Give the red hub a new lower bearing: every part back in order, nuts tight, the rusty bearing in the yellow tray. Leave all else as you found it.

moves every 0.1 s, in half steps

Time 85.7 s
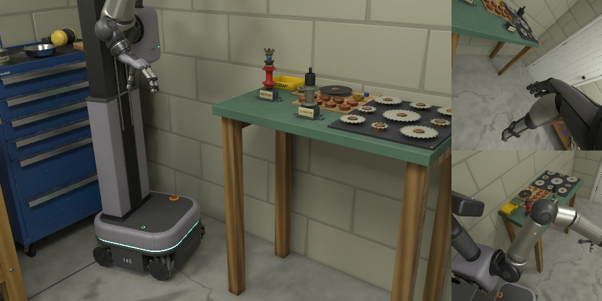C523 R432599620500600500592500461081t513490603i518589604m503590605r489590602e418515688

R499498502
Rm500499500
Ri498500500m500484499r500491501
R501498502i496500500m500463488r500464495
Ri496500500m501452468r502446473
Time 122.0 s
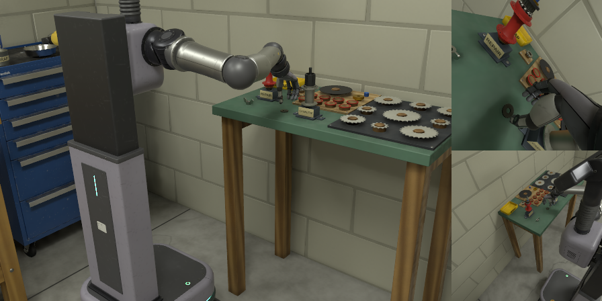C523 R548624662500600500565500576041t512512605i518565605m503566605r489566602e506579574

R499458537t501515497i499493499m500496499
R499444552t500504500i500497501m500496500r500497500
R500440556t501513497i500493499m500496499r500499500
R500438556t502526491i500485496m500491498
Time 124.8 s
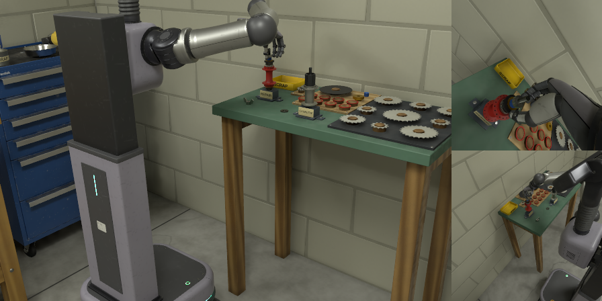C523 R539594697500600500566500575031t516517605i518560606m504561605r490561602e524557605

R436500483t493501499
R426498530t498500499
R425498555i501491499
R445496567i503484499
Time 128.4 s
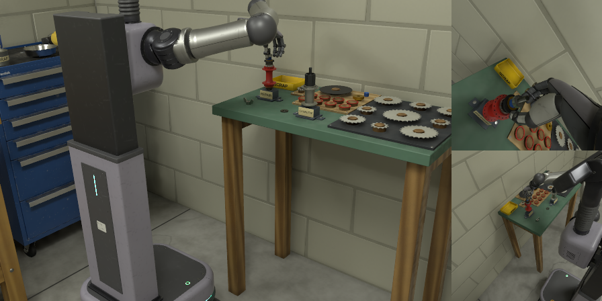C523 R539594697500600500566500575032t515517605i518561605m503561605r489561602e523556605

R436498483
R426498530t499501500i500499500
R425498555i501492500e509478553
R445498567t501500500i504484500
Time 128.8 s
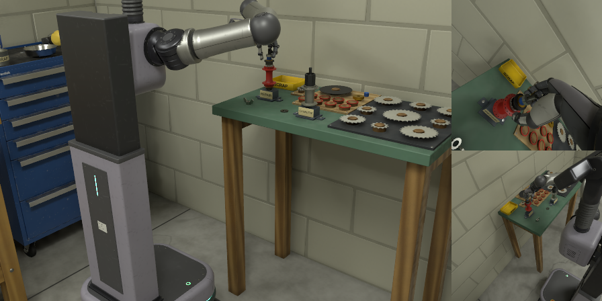C523 R533594698501600500567499574041t512518604i515572605m500569606r489561602e524555606

R471498569i503483499
R520496552i501496500m502489498
R565498526i500501500m501497500r502495499
R584500490i499504500
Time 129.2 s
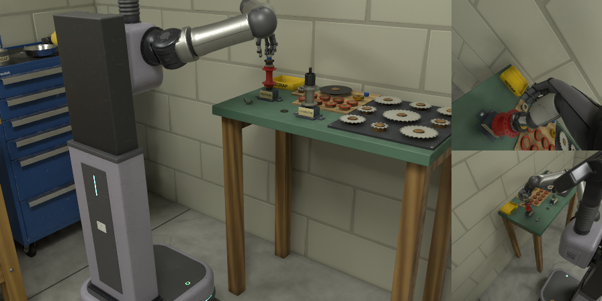C523 R535594708500600500565500576029t512518604i518559605m504560605r489561602e524553614

R573500463m500501500
R544498450r500501500
R527498443r500501500
R520500454
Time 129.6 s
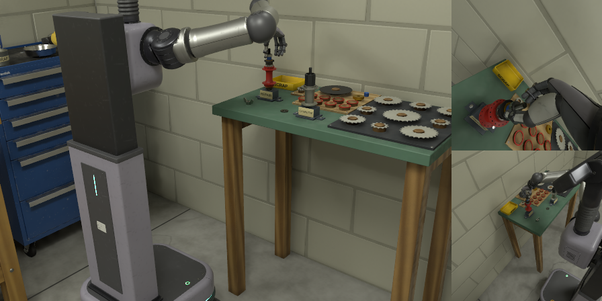C523 R542593701500600500566500575035t520513605i517561605m504561605r490562602e524555608

Rt484507499
Rt494503499
Rt499501500
hold
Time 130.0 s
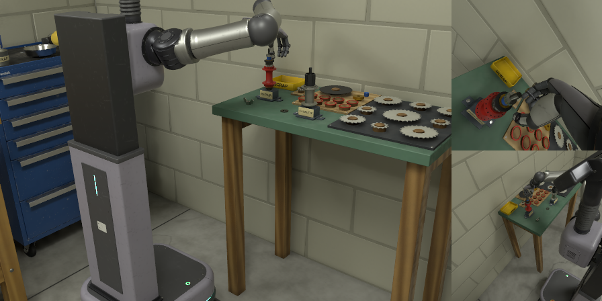C523 R543594698500600500565500576031t511518604i517561605m504561605r490562602e524556605

R498498499
Rt501500500
hold
hold
hold
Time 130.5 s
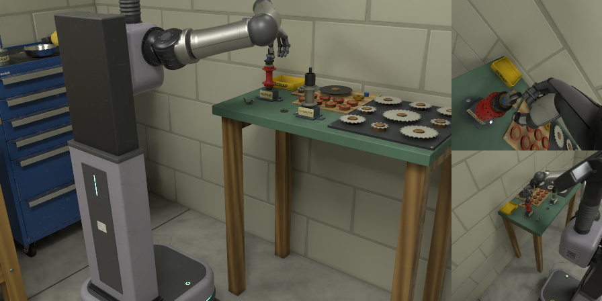C523 R544594698500600500565500576031t512518604i517561605m504561605r490562602e524556605

R476498482
R453498469
R435496481
R427496508
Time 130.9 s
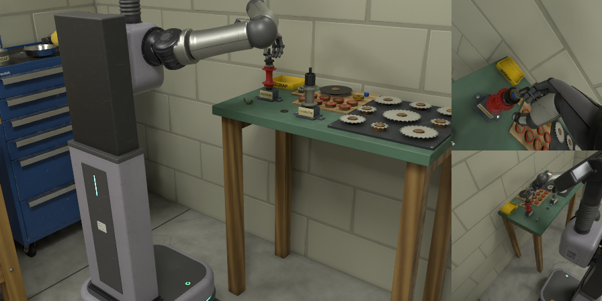C523 R537593695501600500566499575032t512518604i516564605m504561605r490562602e523557602

R429498537e508484538
R427500558499498502500i503494500e511480555
R441498572i506488500
R468498572i505482499
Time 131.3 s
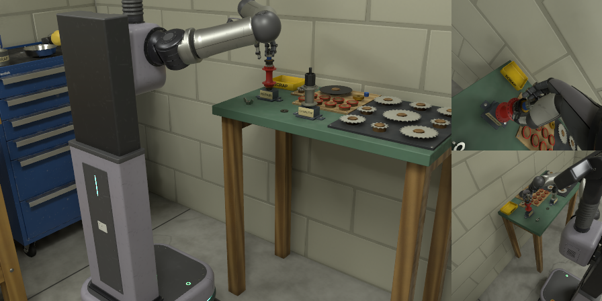C523 R530594703500600500567500574034t512518604i517562605m502566606r487568603e524554609

R518496551i501494499m503488498r502495499
R568498522i500501500m501497500r501495499
R587502488r500499500
R572500461m500501500
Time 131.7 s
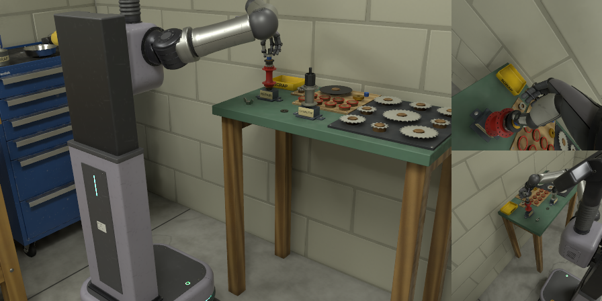C523 R537594707500600500566500575030t513518604i518560605m504560605r490561602e524553614

R522498433
R484498414
R457500435t487502500
R436498483
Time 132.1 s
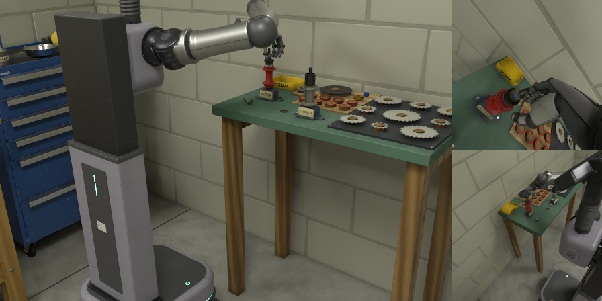C523 R537593695500600501566499575034t513517604i518566606m504561605r489562602e523557602

R426498532t499500500e505484531
R425498555i501491499e509478553
R445498565i502484499e510480564
R472498567i501484499
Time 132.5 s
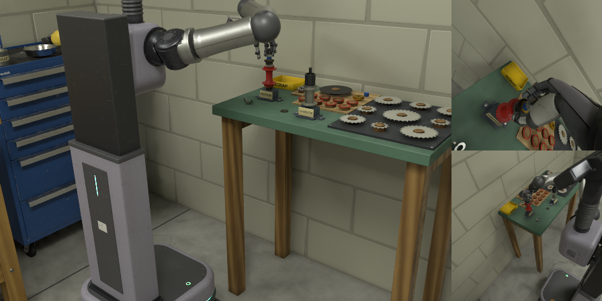C523 R530594703500600500566500575033t512517604i517561605m503565606r487569603e524554609

R521498550i501496500m502488498r502493499
R568498524i501501501m500497500r502495499
R584502490i500503501r501499500
R570500460m500502500
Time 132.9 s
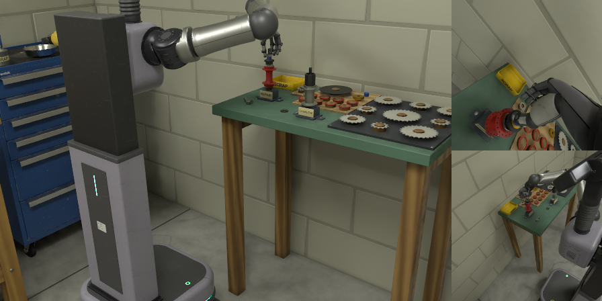C523 R537593707500600500566501576030t513517604i518560605m504560605r490561602e525554613

R520498433m500501500
R483498416t491503500i500501500
R456500437t487503500
R436498485
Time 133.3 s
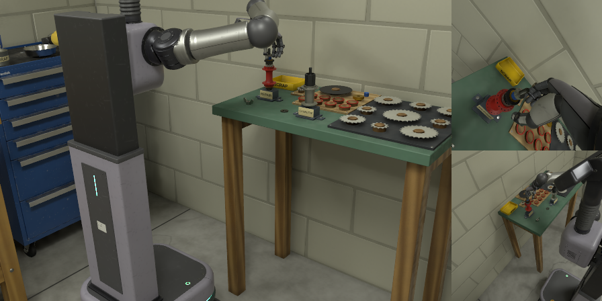C523 R538593696500600500566500575032t513517605i517562606m504561605r490562602e523557603

R426498530t499500500e505486531
R425498555i501491499e509478553
R445498565t501500500i503484499e508476563
R472498567i502483498e507480561
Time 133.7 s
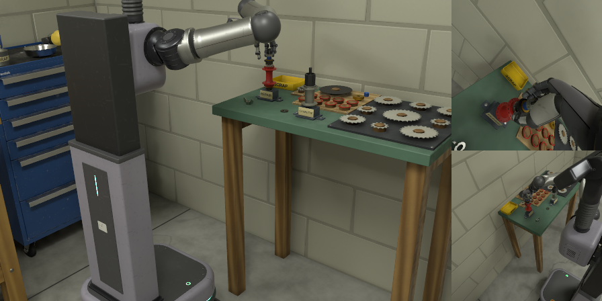C523 R530594703500600500567500575033t512518604i517561605m503566606r488569603e524554609

R518494551i501496500m502489498r502494499e505490541
R566496524i501501500m500497499r501495499e504506516
R584500490i500504501
R572500461m500501500
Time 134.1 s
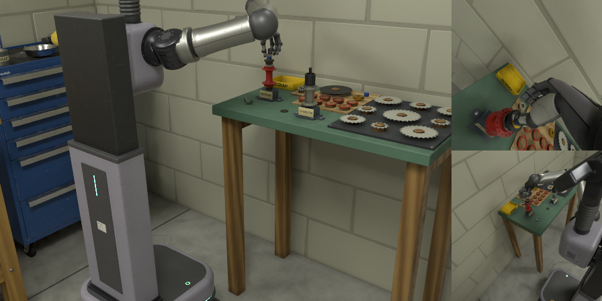C523 R539593706499600500565501576031t517516605i518560605m503560605r490561602e524554613

R522498433r500501500
R483498416
R456500437t487502500
R436500485t494502500
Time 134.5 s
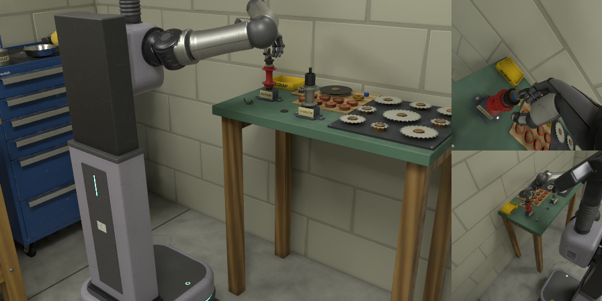C523 R537593695500600501566499575034t513517605i517566606m503561605r490562602e523557603

R426500530t498501500
R425498555i501491499
R445498565t501500500i503484499
R472498567i502483499m503491499e509484561
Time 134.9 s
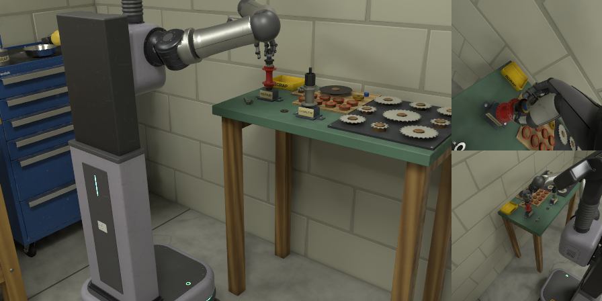C523 R531593701500600500567500574036t512518605i517563605m502570606r487568602e524553609

R521496550i501496500m502488498r502493500e508500542
R568498524i501501501m501497500
R584500490i500504501r500498500
R568500466i500503500m500502500
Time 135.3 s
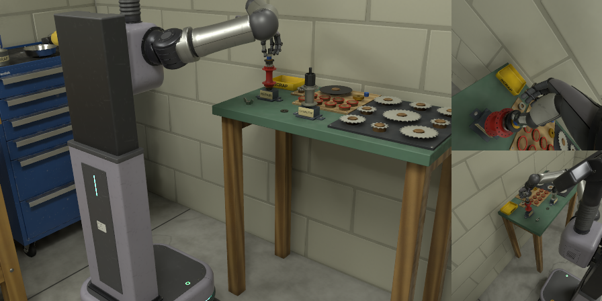C523 R539593706499600500565501576031t517516605i518560606m504560605r489561602e525554614

R518496461r500501500
R481496465r500501500
R474496474t487501500
R482496484t488501499
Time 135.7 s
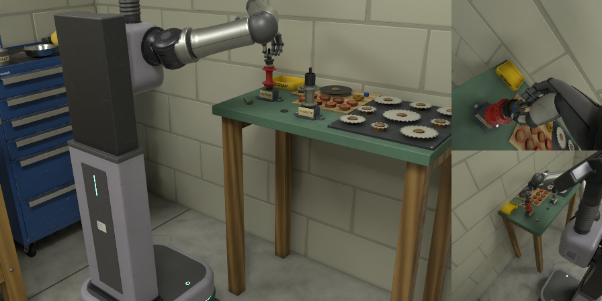C523 R538593702500600500566500575031t515518605i518561605m504561605r489562602e524555608

hold
R491496503t499500500
Rt501499500
hold
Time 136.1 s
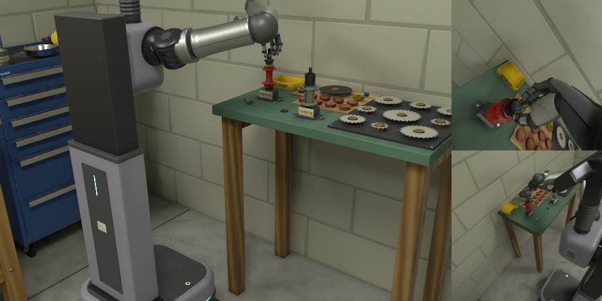C523 R537592701500600500566500576031t511518604i518561605m504561605r489562602e524555608

hold
Rt501504500i500496500m500496500r500496500
Ri500495500r500495500
Rm500496500r500495500
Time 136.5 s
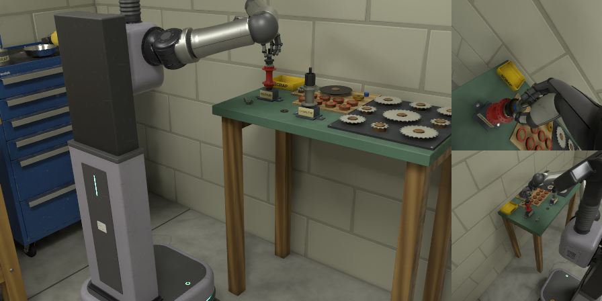C523 R537592701500600500566500576026t512520604i518558605m504559605r489559602e524555608

Rt500503500i500495500m500496500r500495500
Rt500503500i500495500m500496500r500495500
Rt500503500i500495500m500496500r500495500
Rt500503500i500501500m500495500r500495500
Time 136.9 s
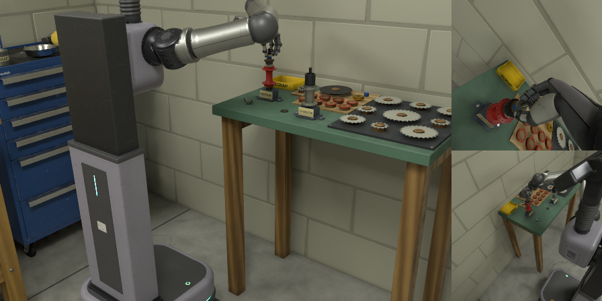C523 R537592701500600500566500576019t512523604i518554606m504554605r489552602e524555608

Rt500504500m500501500r500495500
Rt501505499i500495499m500499500
Rt502515495i499488497m500495498
R498498501500498500500t502519493i499485496m500492497
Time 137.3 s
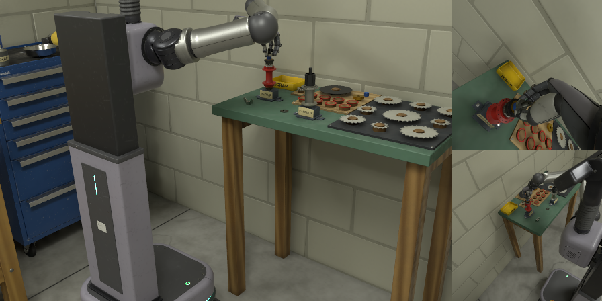C523 R537592701500600500565500576015t513526604i518553606m503554605r489548602e524555608

R498496499500488500500i499486495
R498494499500478500500t502520493i499485495m500492497r500499500
R498490499500468500500t501520492
R498484499500468500500t501523491i499483494m501491497
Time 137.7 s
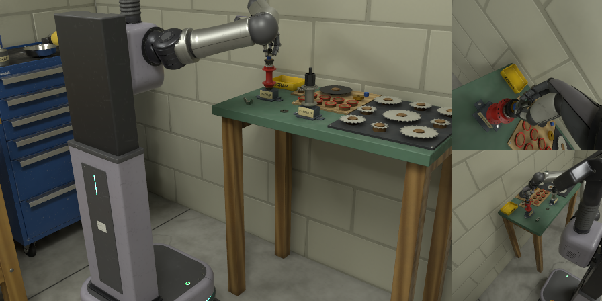C523 R537592701500600500555501583014t514526604i517553606m503553605r489547602e524556607

R498468499501476498500t501526489i500481493m501491496r500499500
R498448499t501527488i500480492m501490496
R498432499t500528487i499479492m501489495r500498500
R502436494t501521489m500494498r500497500
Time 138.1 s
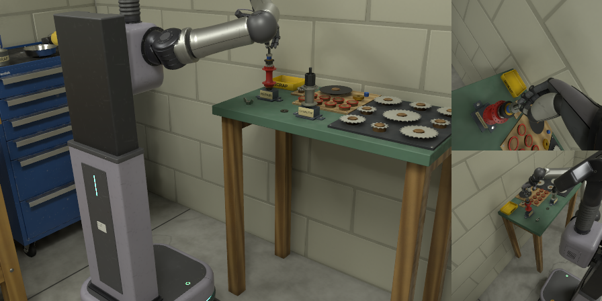C523 R537586701501600500548500588000t513538601i519541602m504547603r489546602e523554606

R509456461499506502500t502514493i498492497r500497500
R517476420499514502500t504512494i497492496m500496499r500497500
R522488392500520500500t501490506i498504503m500501503
R515494413t501493506i499502503m500500503
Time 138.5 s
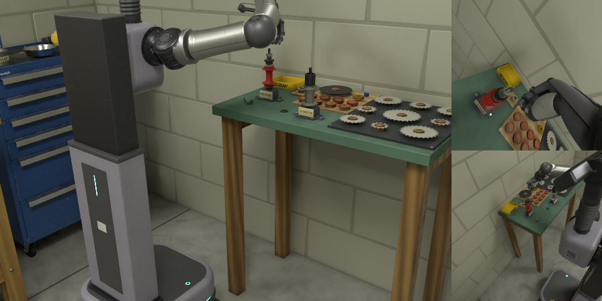C523 R540580691500600500554500584000t511541600i518542603m503545603r489543602e521556598

Rt502495505i500500502m500498502
Rt502499502
Rt503512495i499490496m500495498
Rt503517492i499489495m500494497
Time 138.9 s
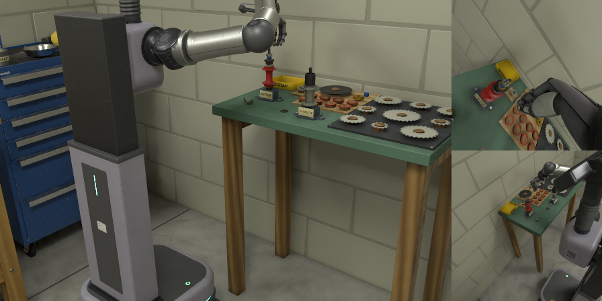C523 R540580685500600500556500583000t511537604i518542605m503543605r489543602e520559594

Rt502511496i499493497m500496498
Rt502503500i499497499m501498500
Rt502501500m501499500
Ri500497499
Rt501501499i500498499
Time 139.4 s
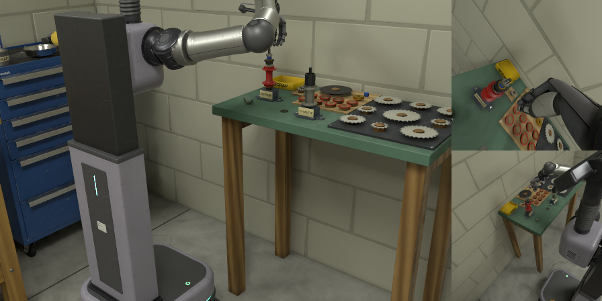C523 R541580685500600500556500583000t511537604i518543606m504543606r489543602e520559594

Rt501502499i500498499
Rt501503498i500497499
hold
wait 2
R512522508500506500500t501503499
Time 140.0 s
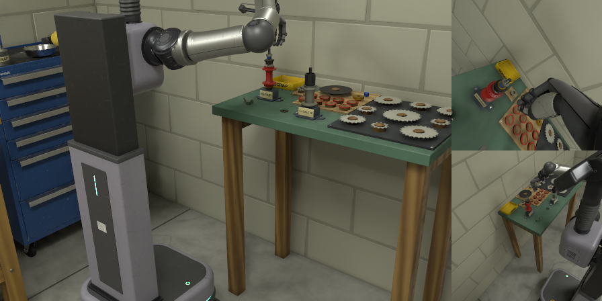C523 R541580685500600500556500583000t511536603i519542605m504543605r489543602e520559594

R525544516500512500500t501499500i500502500m500503500r500504500
R532560526500518500500t501489501i501511501m500511500r500512501
R529562538500518500500t501482501i501518501m500517501r500516500
R510546551500514500500t500482501i500517500m500515500r500511499
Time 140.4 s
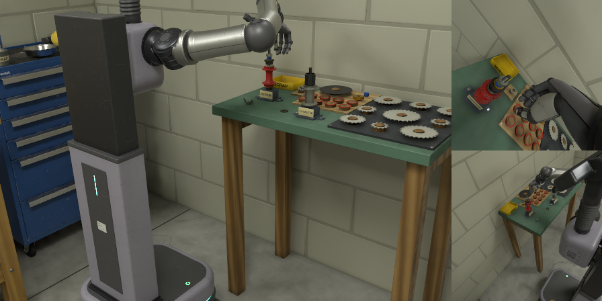C523 R546590689500600500564500577017t512525604i519554606m503555606r489555603e521559597

R489530557t500489500i499511499r500509499
R462518537i498504499
R441512510
R428506504
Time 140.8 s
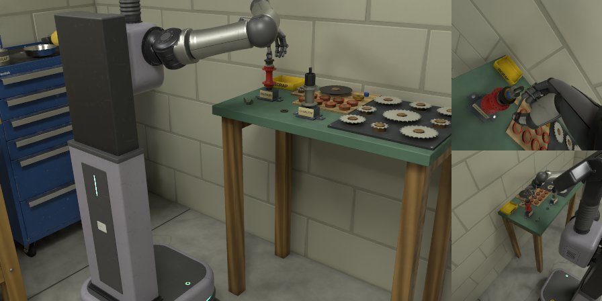C523 R540593695500600500566500575031t512518604i518561605m503561605r489561602e523557602

R425502515
R428500539
R427500558i502494499
R444498571i505487499e508474563
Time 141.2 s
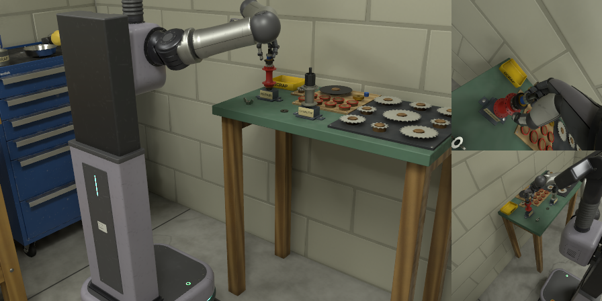C523 R532594700500600500567500574039t512517604i516567605m501570607r488562602e523554606

R473492569i503483499m502493498e508484559
R521490550i501495500m502492498e506496535
R567494522i501501500m500498499r502495499e504506514
R585500488r501499500e503518484
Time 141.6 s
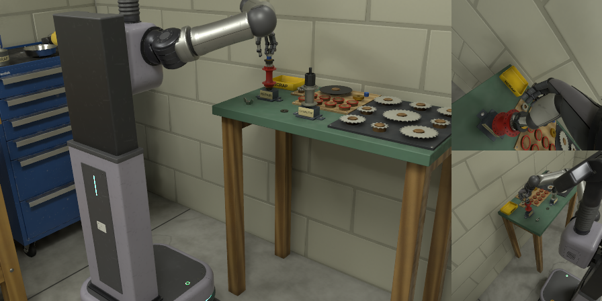C523 R535593708500600500566500575030t512517604i518559605m503560605r489561602e524552614

R571500458i500502500m500501500
R522498432m500501501
R486498414
R457500439t487504500
